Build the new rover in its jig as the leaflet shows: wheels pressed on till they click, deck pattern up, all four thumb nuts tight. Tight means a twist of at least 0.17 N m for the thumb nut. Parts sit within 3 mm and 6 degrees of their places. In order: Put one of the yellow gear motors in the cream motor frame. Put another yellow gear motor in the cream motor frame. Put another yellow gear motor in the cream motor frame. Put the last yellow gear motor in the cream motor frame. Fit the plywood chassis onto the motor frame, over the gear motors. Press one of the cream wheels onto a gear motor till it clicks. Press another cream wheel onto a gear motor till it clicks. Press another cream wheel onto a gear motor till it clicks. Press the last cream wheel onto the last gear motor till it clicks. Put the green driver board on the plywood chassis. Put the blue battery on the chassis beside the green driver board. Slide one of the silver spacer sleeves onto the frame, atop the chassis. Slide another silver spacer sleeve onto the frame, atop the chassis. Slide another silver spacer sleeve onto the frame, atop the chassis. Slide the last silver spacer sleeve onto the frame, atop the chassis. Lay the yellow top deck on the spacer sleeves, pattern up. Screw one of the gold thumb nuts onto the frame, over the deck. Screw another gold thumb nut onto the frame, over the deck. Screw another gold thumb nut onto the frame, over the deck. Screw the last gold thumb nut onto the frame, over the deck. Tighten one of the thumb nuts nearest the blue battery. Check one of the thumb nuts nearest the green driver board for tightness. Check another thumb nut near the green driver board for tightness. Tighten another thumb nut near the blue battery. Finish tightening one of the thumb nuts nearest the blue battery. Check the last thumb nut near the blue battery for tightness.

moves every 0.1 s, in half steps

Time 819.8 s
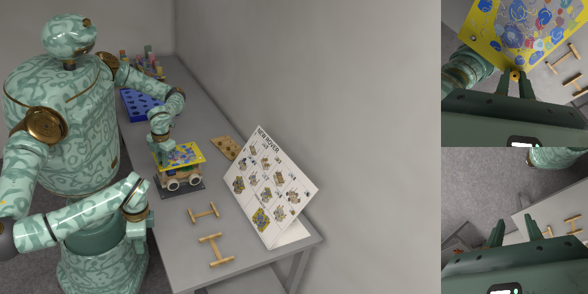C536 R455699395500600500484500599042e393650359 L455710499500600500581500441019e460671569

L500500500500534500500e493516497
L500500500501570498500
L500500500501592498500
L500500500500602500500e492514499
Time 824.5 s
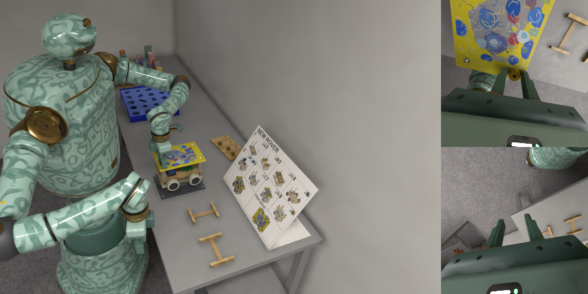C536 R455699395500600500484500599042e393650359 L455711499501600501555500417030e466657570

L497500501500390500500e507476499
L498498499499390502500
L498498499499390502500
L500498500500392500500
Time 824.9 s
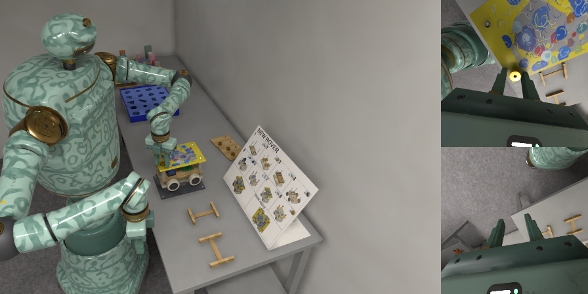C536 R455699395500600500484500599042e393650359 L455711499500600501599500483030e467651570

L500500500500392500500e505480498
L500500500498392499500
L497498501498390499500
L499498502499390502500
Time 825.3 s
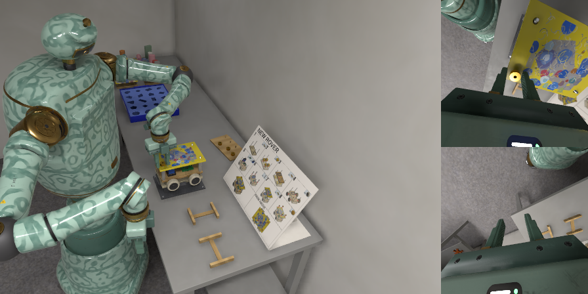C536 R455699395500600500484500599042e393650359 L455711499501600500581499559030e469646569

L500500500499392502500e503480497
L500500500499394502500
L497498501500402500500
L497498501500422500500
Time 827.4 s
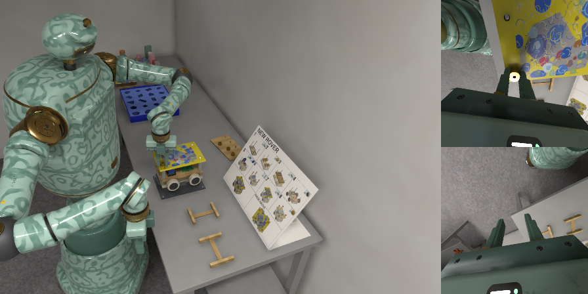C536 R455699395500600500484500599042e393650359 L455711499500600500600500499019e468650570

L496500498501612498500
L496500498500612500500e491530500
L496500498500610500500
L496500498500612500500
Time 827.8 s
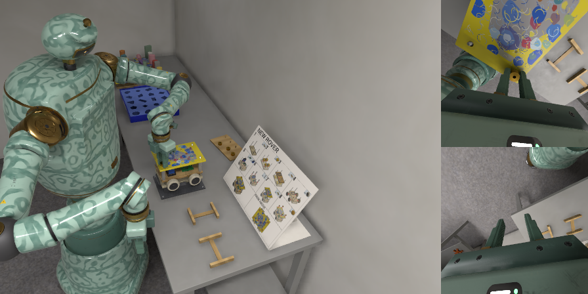C536 R455699395500600500484500599042e393650359 L456711499500600501575500434019e466656570

L496500498500612500500
L496500498500610500500e489532499
L496500498500612500500
L496500498500612500500
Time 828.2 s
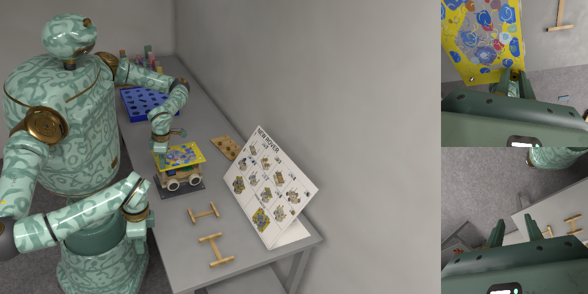C536 R455699395500600500484500599042e393650359 L455711499500600500494500400019e465661570

L496500500500610500500
L497500501500610500500e487532499
L498500499501612498500
L498500499501610498500
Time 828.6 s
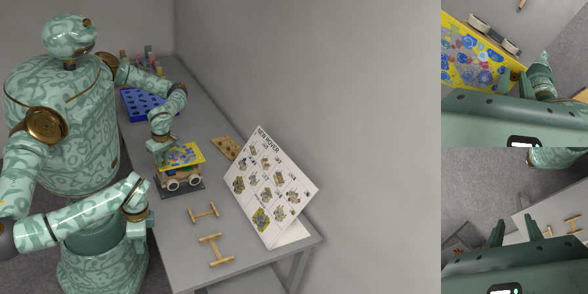C536 R455699395500600500484500599042e393650359 L455711499500600500423500436019e462667570

L500500500500610500500e485532495
L500500500500610500500
L500500500500608500500
L500500500500608500500e483532494
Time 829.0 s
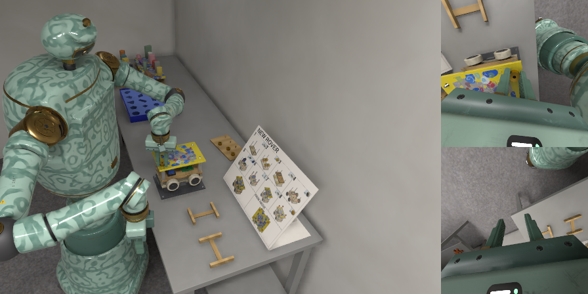C536 R455699395500600500484500599042e393650359 L455711499500600500401500512019e459673569

L500500500500606500500
L500500500501598498500
L500500500501576498500
L502500501500542500500
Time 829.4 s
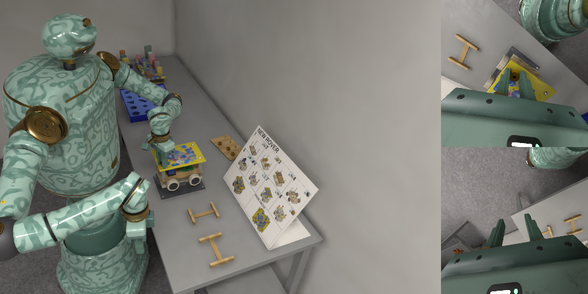C536 R455699395500600500484500599042e393650359 L455711499500600501431500572019e456678567

hold
hold
L500500500500498500511
hold
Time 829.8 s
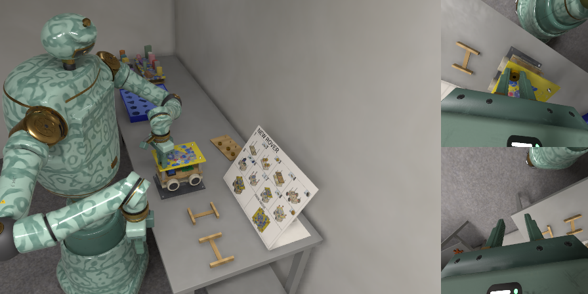C536 R455699395500600500484500599042e393650359 L455711499500600500436500576019e456678567

hold
L499500502
L499500502500498500500
L497500501500472500500e502498501
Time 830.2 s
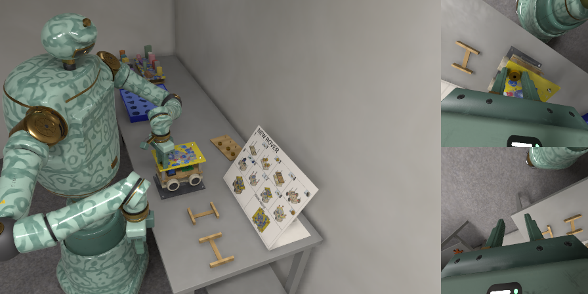C536 R455699395500600500484500599042e393650359 L455711499500600501435499576030e456678567

L498500499500436500500
L500498500500410500500
L500498500498398499500e516474509
L500498500498392499500
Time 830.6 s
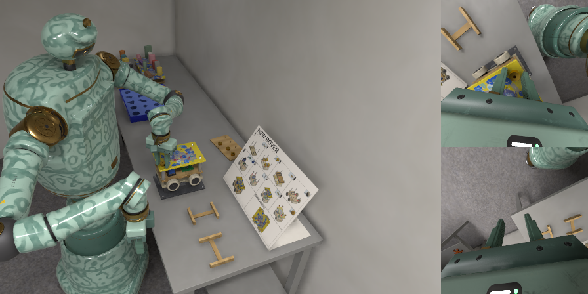C536 R455699395500600500484500599042e393650359 L455711499500600500404500526030e459674568

L500500500500392500500e513474506
L500500500500390500500
L497498501500388500500
L497498501497390501500e513474506
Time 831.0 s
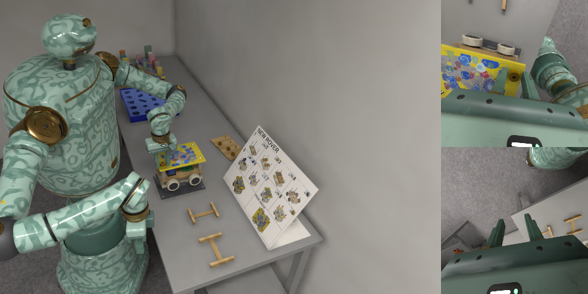C536 R455699395500600500484500599042e393650359 L455711499501600501410501457030e462668569

L500498500497390501500
L500500500500392500500e510476502
L500498500500390500500
L498498499500392500500
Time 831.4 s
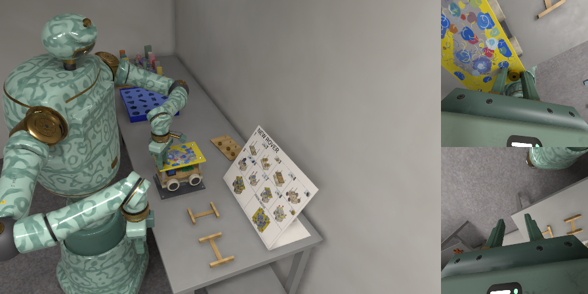C536 R455699395500600500484500599042e393650359 L455711499501600500478500402030e464662570

L500498500499390502500e509476500
L500500500499392502500
L497500501500392500500
L497498501500390500500
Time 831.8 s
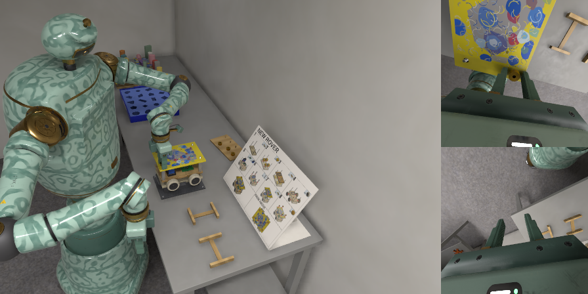C536 R455699395500600500484500599042e393650359 L455711499501600500555500417030e466656570

L498498499500390500500e507478499
L500500500500392500500
L500500500499392502500
L499498502499390502500
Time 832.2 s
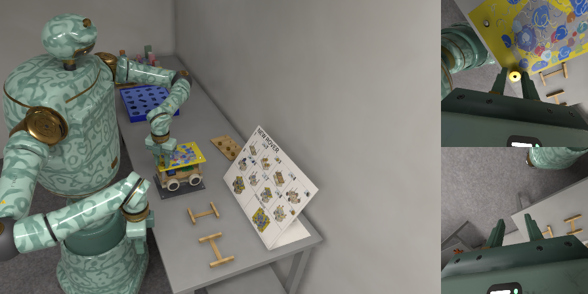C536 R455699395500600500484500599042e393650359 L455711499500600501598500482030e468651569

L499498502500390500500e504478500
L498498499500392500500
L500500500500392500500
L500500500498390499500
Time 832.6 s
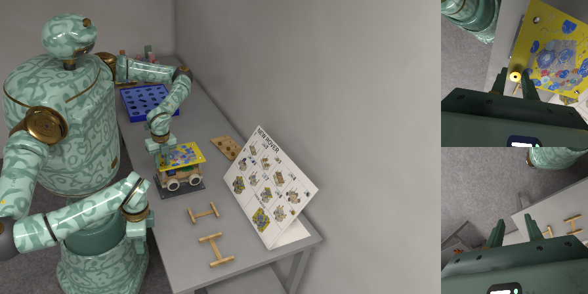C536 R455699395500600500484500599042e393650359 L455711499500600501581499559030e469646569

L500498500498390499500e503480499
L497498501499398502500
L497500501499410502500
L500500500500442500500
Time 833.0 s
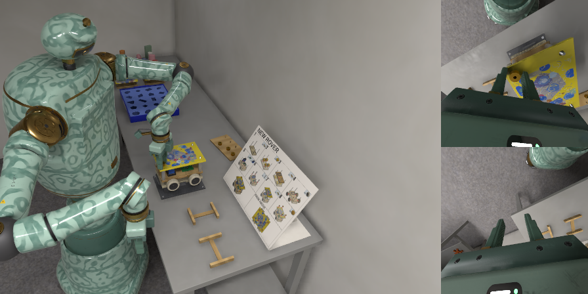C536 R455699395500600500484500599042e393650359 L455711499500600501519499598030e469641568

L500498500500476500500
hold
L497498501500500500482
hold
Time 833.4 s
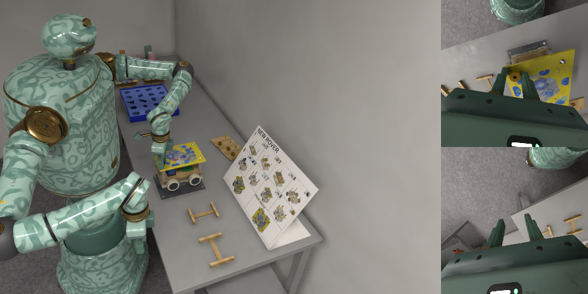C536 R455699395500600500484500599042e393650359 L455711499500600501508499600020e469640568

hold
hold
L498500499500502500500
L500500500500530500490
L500500500500564500500
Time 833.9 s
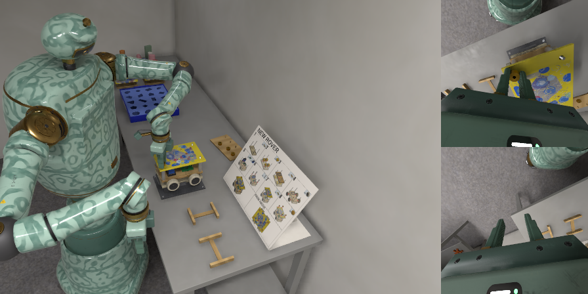C536 R455699395500600500484500599042e393650359 L455711499500600501523499597019e469640568

L500500500500590500500e498526505
L498500499500602500500
L499500497500610500500
L499500497500610500500
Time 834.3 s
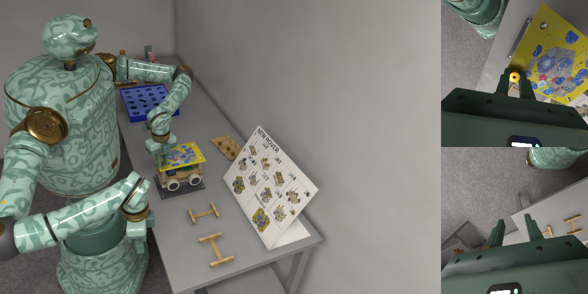C536 R455699395500600500484500599042e393650359 L455711499500600500577499563019e469645569

L499500497500610500500e494528504
L499500497500610500500
L499500497501610498500
L499500497501608498500e495528502
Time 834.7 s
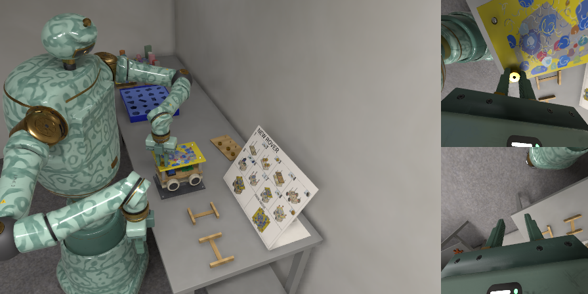C536 R455699395500600500484500599042e393650359 L455711499500600501598500478019e468650570

L497500497500610500500
L497500497500610500500
L496500498500610500500
L496500498500612500500e490532502
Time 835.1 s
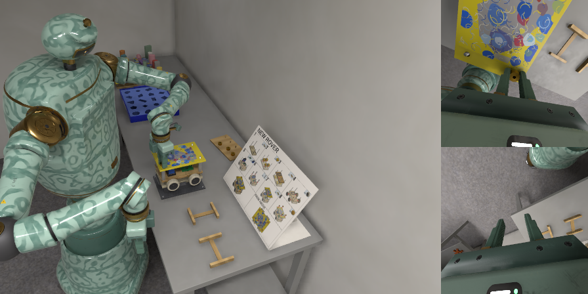C536 R455699395500600500484500599042e393650359 L456711499500600501552500414019e466656570

L496500498500610500500
L496500498500610500500
L496500498500610500500
L496500498500612500500e487532499
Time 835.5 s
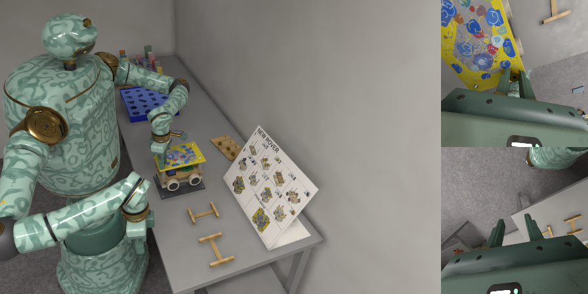C536 R455699395500600500484500599042e393650359 L455711499500600500474500403019e465661570

L496500500500610500500
L497500501500610500500
L498500499500610500500e488532497
L500500500500610500500
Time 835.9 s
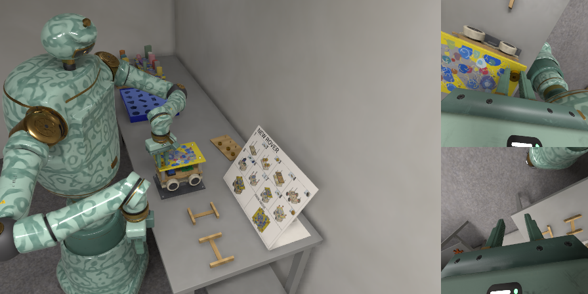C536 R455699395500600500484500599042e393650359 L455711499500600500412500453019e462668570

L500500500500610500500
L500500500501610498500e485532495
L499500502501608498500
L500500500500608500500
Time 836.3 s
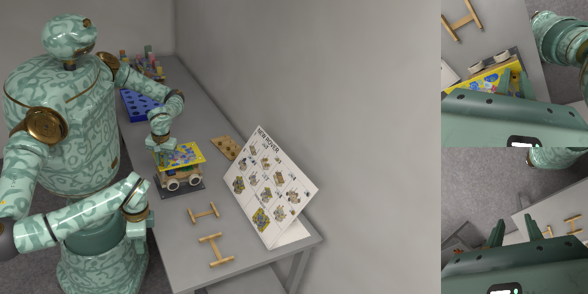C536 R455699395500600500484500599042e393650359 L455711499500600501405500531019e459674568

L500500500500602500500
L500500500500592500500e481530494
L500500500500560500500
hold
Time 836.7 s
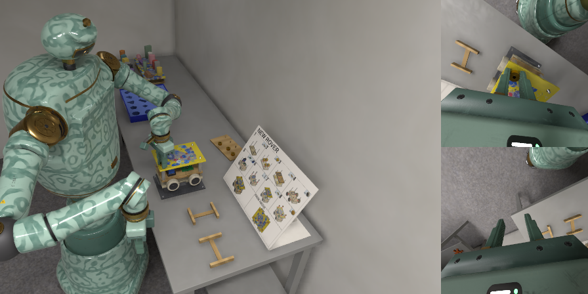C536 R455699395500600500484500599042e393650359 L455711499500600501435499576019e456679567

L500500500500504500500
hold
L500500500500500500511
hold
hold
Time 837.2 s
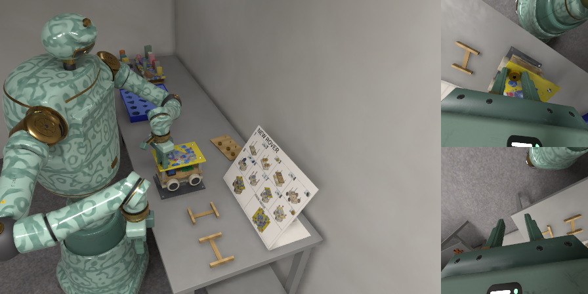C536 R455699395500600500484500599042e393650359 L455711499500600501435499576030e456679567

L499500502
L499500502500498500500
L500500500498470499500
L498500499498436499500
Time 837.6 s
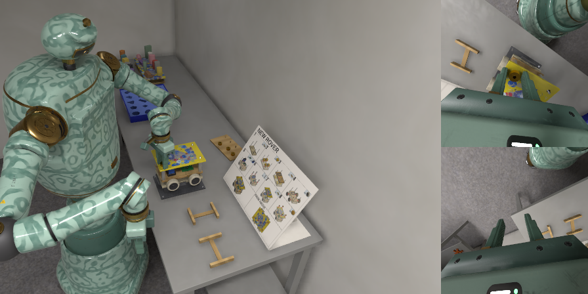C536 R455699395500600500484500599042e393650359 L455712499500600500429500571030e456679567

L499498502500410500500
L500498500500398500500e517472506
L500498500500394500500
L498498499499390502500
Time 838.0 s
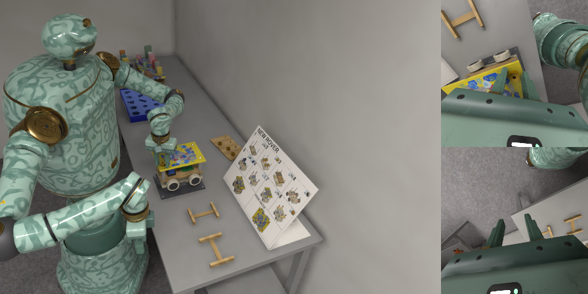C536 R455699395500600500484500599042e393650359 L455712499500600501400500506030e460672569

L500498500497390501500e513474506
L500500500498390499500
L497500501500392500500
L500498500500390500500e510474502
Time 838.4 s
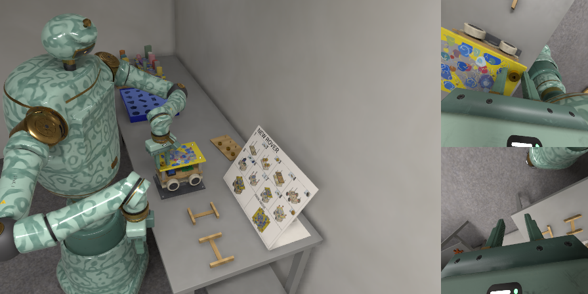C536 R455699395500600500484500599042e393650359 L455712499501600500427501432030e463666570

L500498500499392502500
L497500501499390502500
L499500502500390500500
L500498500500392500500e509476500
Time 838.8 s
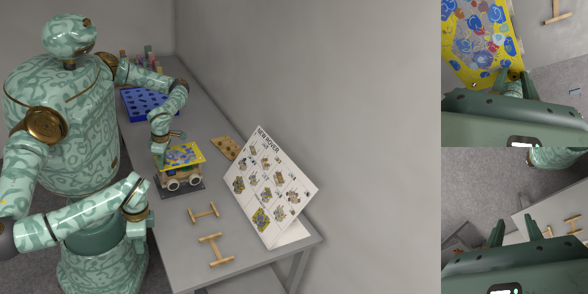C536 R455699395500600500484500599042e393650359 L455712499500600500488500401030e465660570

L500498500500390500500
L498500499500390500500
L500498500500390500500e508476497
L500498500499392502500
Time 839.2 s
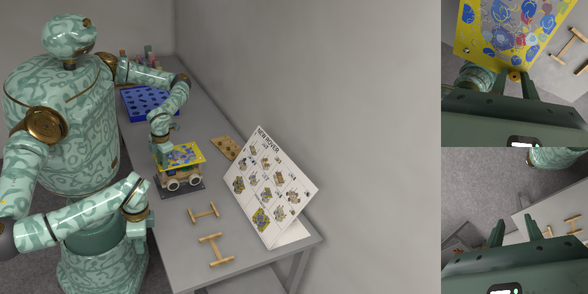C536 R455699395500600500484500599042e393650359 L455712499501600501564500423030e467655570

L497500501499392502500
L499500502500390500500
L498498499500390500500e505478498
L498498499500390500500
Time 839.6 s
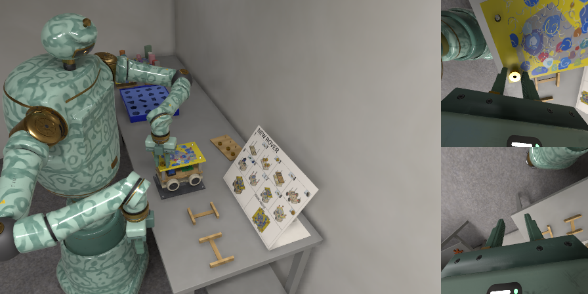C536 R455699395500600500484500599042e393650359 L455712499500600501600499503030e468650569

L500498500500392500500
L500500500498392499500
L500500500497392501500e503482499
L499498502499392502500
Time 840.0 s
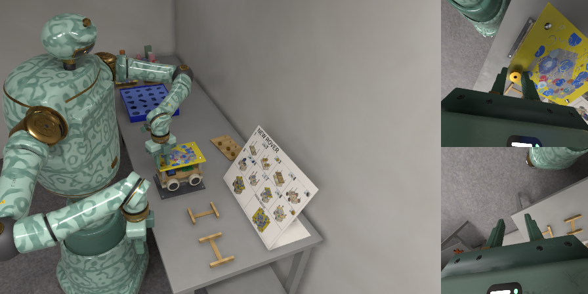C536 R455699395500600500484500599042e393650359 L455712499501600501574499567030e469645568

L499498502499398502500
L498498499500408500500
L498500499500440500500e502492496
hold
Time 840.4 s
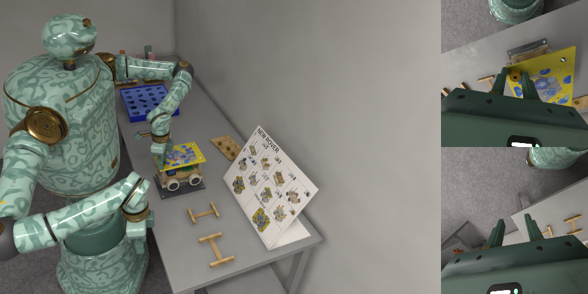C536 R455699395500600500484500599042e393650359 L455711499500600501510499600030e470640567

hold
L499498502500500500482
hold
hold
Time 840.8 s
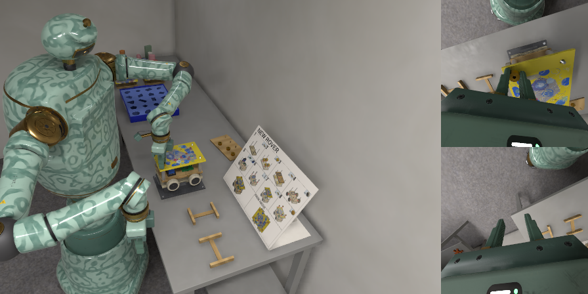C536 R455699395500600500484500599042e393650359 L455711499500600501508499600020e469641568

hold
L498500499500504500500
L498500499500530500500
L498500499500564500490
